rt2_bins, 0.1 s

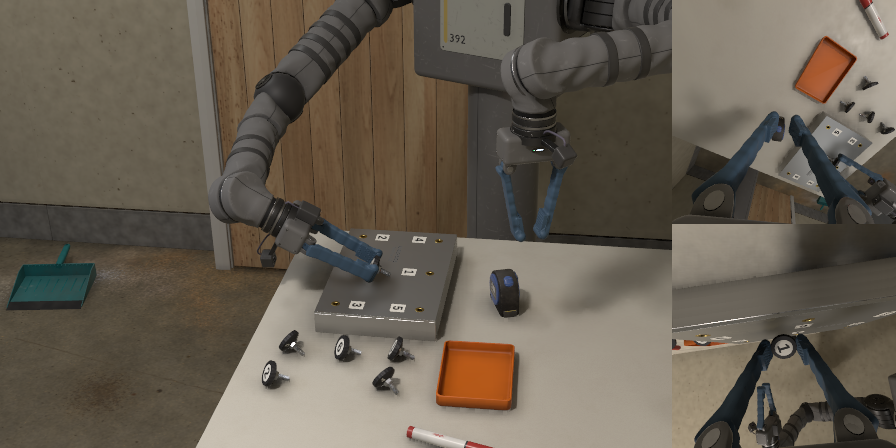R 557 41 870, -40 78 -48, -89 -46 0, 38. L 541 329 1006, 0 0 -100, 70 -71 0, 18. Camera 1887 979 1776, -71 -54 -45, -58 81 -5

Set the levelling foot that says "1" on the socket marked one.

0 126 131 136 119 122 139 197 128 128 128 128 128 128 219
